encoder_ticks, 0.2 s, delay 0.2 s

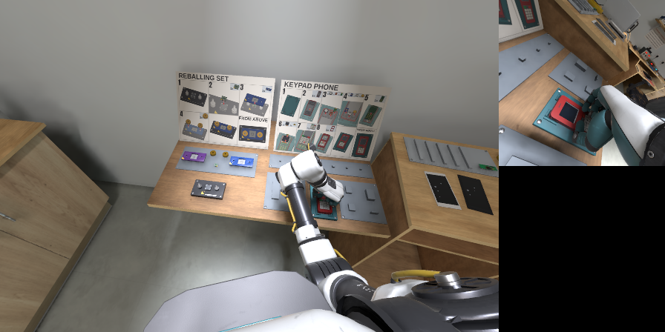R joints 13 4 83 -32 -107 103, 392 -367 24, 0 0 -100, -35 -94 0, 10, tips 17 29 106, 18 64 107, 6 43 74, -10 40 66, -21 39 59. Torso joints 448. Base. Camera 66 -19 701, 61 -12 -78, -20 -98 0
2197,2099,2994,1687,832,3217,10,17,29,106,18,64,107,6,43,74,-10,40,66,-21,39,59,448,0,0,2048

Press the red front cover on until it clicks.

2196,2097,2976,1688,848,3228,11,17,29,105,17,65,107,6,43,75,-10,40,67,-21,39,60,448,0,0,2048
